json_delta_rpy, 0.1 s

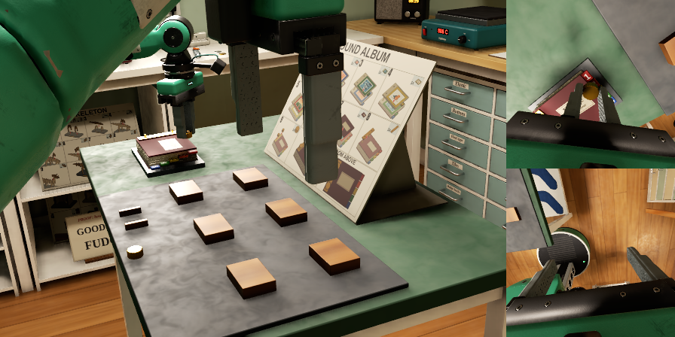R 411 -372 333, 0 0 -100, 0 -100 0, 110. L 572 462 86, 0 -1 -100, -78 -63 1, 24. Camera 234 -752 474, 35 86 -36, 92 -40 -6

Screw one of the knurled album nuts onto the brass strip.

{"left": {"position": {"x": 1.1, "y": 27.0, "z": 0.1}, "rotation": {"roll": -0.2, "pitch": 0.0, "yaw": 2.3}, "grip": 0.00}}
